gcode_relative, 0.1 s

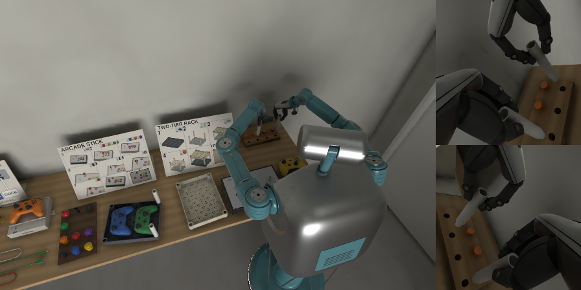R 653 -134 175, 0 0 -100, 82 57 0, 13, tips 16 30 124, 21 59 125, 3 58 125. L 652 -15 174, 0 0 -100, -81 58 0, 13, tips 15 -32 124, 22 -60 126, 4 -59 125. Base. Camera -320 480 1207, 64 -16 -75, -27 -96 -3

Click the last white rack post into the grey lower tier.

T1 G91 G1 X-1.8 Y5.6 Z24.1 A0.0 B0.0 C0.0 S0.0
T2 G91 G1 X-3.0 Y3.3 Z23.5 A0.0 B0.0 C0.0 S0.2
